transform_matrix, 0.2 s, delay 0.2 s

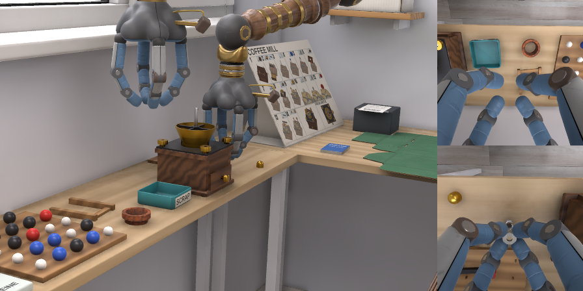R 530 -74 52, 0 0 -100, 79 62 -1, 15, tips 0 -18 179, 17 1 179, 0 17 179, -18 0 179. L 575 282 229, 0 0 -100, -62 79 0, 31, tips 0 25 178, 25 0 178, 0 -25 179, -25 0 179. Camera 7 1529 461, 32 -92 -23, -94 -33 4
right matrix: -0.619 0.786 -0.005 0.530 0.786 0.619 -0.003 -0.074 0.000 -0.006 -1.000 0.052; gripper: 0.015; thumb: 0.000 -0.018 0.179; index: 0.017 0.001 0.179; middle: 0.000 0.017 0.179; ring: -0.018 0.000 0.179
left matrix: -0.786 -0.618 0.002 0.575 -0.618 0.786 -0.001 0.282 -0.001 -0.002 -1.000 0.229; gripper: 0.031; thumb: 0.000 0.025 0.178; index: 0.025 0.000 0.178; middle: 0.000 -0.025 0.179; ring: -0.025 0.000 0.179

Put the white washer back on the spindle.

right matrix: -0.619 0.785 -0.008 0.540 0.785 0.619 -0.005 -0.030 0.001 -0.009 -1.000 0.122; gripper: 0.001; thumb: 0.000 -0.013 0.176; index: 0.011 -0.001 0.176; middle: 0.001 0.011 0.176; ring: -0.012 0.000 0.176
left matrix: -0.786 -0.618 0.003 0.575 -0.618 0.786 -0.001 0.282 -0.001 -0.002 -1.000 0.229; index: 0.026 0.000 0.178; ring: -0.025 0.000 0.178
